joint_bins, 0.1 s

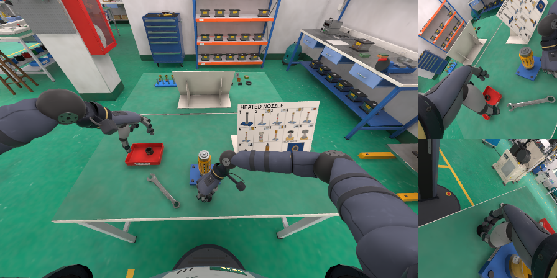R joints 63 25 -100 90 101 -50 -69, 379 5 21, 0 0 -100, -52 85 1, 12, tips 15 32 124, 23 61 126, 6 58 124, -10 40 63, -21 39 57. L joints 87 74 -81 127 78 -62 26, 466 239 309, 0 0 -100, -87 49 0, 80, tips 15 1 125, 24 -94 126, 6 -94 125, -10 -41 67, -21 -39 60. Torso joints 776. Base. Head 0 48. Camera 129 0 686, 67 0 -74, 0 -100 0

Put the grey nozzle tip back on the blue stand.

129 128 128 129 128 127 129 0 128 128 128 128 126 127 128 128 128 128 128 128 128 128 127 128 128 128 128 128 128 128 214 128 128 128 128 128 128 128 128 128 128 128 128 128 128 128 128 128 128 128 128 128
